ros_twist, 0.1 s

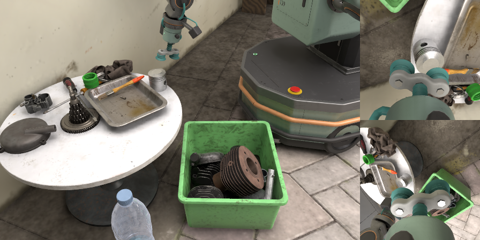R 457 -123 575, 45 15 -88, -79 -39 -47, 40. L 595 75 425, 23 -8 -97, 94 26 21, 0. Camera 760 931 853, -17 -77 -61, -96 26 -6

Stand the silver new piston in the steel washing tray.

right_twist: {linear: {x: 0.000, y: 0.000, z: 0.000}, angular: {x: 0.00, y: 0.00, z: 0.00}}
right_gripper: {position: 0.040}
left_twist: {linear: {x: 0.038, y: -0.030, z: -0.038}, angular: {x: 0.24, y: 0.61, z: -0.01}}
left_gripper: {position: 0.000}
